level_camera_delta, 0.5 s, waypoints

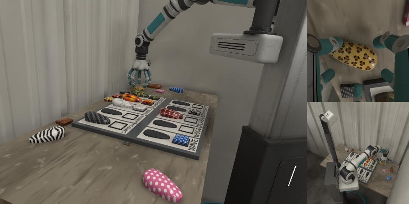R -60 282 1221, 0 100 0, 9 0 -100, 89, tips 0 -53 147, 50 -16 147, 31 42 147, -31 43 147, -49 -16 147. Base. Camera 330, 3 31 95, 100 -9 0

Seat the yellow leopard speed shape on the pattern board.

R500526500500500500501t500500500i500500500m500500500r500500500l500500500 B500500500
